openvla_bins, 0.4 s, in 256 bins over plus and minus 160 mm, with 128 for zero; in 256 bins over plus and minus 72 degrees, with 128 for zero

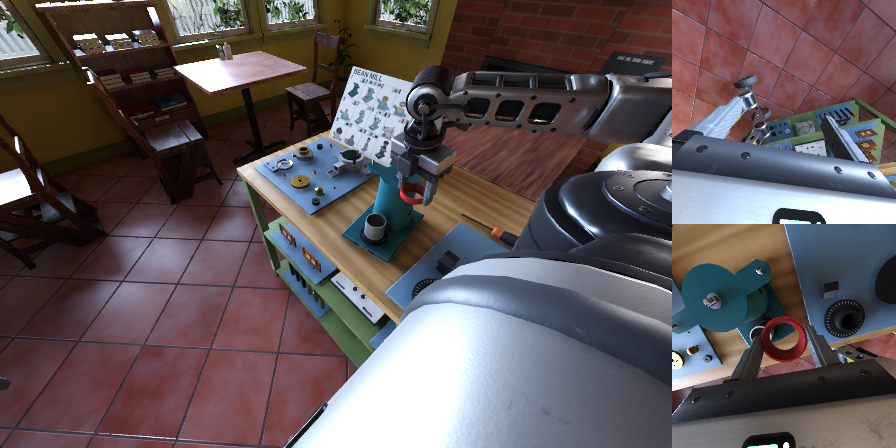R 173 -72 534, 15 60 79, 60 58 -55, 58. L -392 232 245, 0 68 73, -20 -71 67, 110. Base. Head -42 47. Camera 1341, 0 -68 -73

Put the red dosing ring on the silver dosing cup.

74 163 177 128 128 128 114 128 128 128 128 128 128 255 128 128 128 128 128
